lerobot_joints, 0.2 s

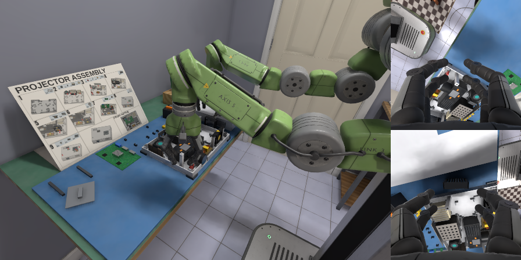R joints -11 10 61 36 128 137 -30, 577 -102 107, 0 0 -100, -98 19 0, 80, tips 18 -48 147, 18 48 147, -18 48 146, -18 -48 147. L joints 9 -24 88 51 63 -152 -93, 469 256 129, 0 0 -100, 84 54 0, 28, tips 19 22 146, 18 -22 146, -18 -22 146, -18 22 146. Torso joints 678. Base. Camera 213 622 506, 43 -73 -53, -84 -54 6
{"right_j1.pos": -11.3, "right_j2.pos": 10.5, "right_j3.pos": 61.4, "right_j4.pos": 35.9, "right_j5.pos": 127.9, "right_j6.pos": 137.2, "right_j7.pos": -29.8, "right_grip.pos": 63, "right_thumb_x.pos": 18.5, "right_thumb_y.pos": -47.6, "right_thumb_z.pos": 146.6, "right_index_x.pos": 18.4, "right_index_y.pos": 47.9, "right_index_z.pos": 146.8, "right_middle_x.pos": -18.4, "right_middle_y.pos": 47.7, "right_middle_z.pos": 146.4, "right_ring_x.pos": -18.4, "right_ring_y.pos": -47.6, "right_ring_z.pos": 146.7, "left_j1.pos": 9.1, "left_j2.pos": -24.3, "left_j3.pos": 87.6, "left_j4.pos": 51.0, "left_j5.pos": 63.4, "left_j6.pos": -151.6, "left_j7.pos": -93.2, "left_grip.pos": 22, "left_thumb_x.pos": 18.7, "left_thumb_y.pos": 22.0, "left_thumb_z.pos": 146.2, "left_index_x.pos": 18.4, "left_index_y.pos": -22.2, "left_index_z.pos": 146.2, "left_middle_x.pos": -18.4, "left_middle_y.pos": -22.3, "left_middle_z.pos": 146.5, "left_ring_x.pos": -18.4, "left_ring_y.pos": 22.4, "left_ring_z.pos": 146.5, "t1.pos": 678.0, "forward.pos": 0.0, "left.pos": 0.0, "turn_left.pos": 0.0}

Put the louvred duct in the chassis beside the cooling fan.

{"right_j1.pos": -11.3, "right_j2.pos": 10.5, "right_j3.pos": 59.6, "right_j4.pos": 36.8, "right_j5.pos": 129.0, "right_j6.pos": 135.7, "right_j7.pos": -28.2, "right_grip.pos": 63, "right_thumb_x.pos": 18.5, "right_thumb_y.pos": -47.2, "right_thumb_z.pos": 146.6, "right_index_x.pos": 18.4, "right_index_y.pos": 47.3, "right_index_z.pos": 146.6, "right_middle_x.pos": -18.4, "right_middle_y.pos": 47.4, "right_middle_z.pos": 146.4, "right_ring_x.pos": -18.4, "right_ring_y.pos": -47.9, "right_ring_z.pos": 146.7, "left_j1.pos": 9.1, "left_j2.pos": -24.2, "left_j3.pos": 87.6, "left_j4.pos": 51.0, "left_j5.pos": 63.4, "left_j6.pos": -151.6, "left_j7.pos": -93.2, "left_grip.pos": 22, "left_thumb_x.pos": 18.7, "left_thumb_y.pos": 21.2, "left_thumb_z.pos": 146.1, "left_index_x.pos": 18.4, "left_index_y.pos": -21.8, "left_index_z.pos": 146.1, "left_middle_x.pos": -18.4, "left_middle_y.pos": -21.9, "left_middle_z.pos": 146.4, "left_ring_x.pos": -18.4, "left_ring_y.pos": 21.8, "left_ring_z.pos": 146.4, "t1.pos": 678.0, "forward.pos": 0.2, "left.pos": 0.0, "turn_left.pos": 0.0}
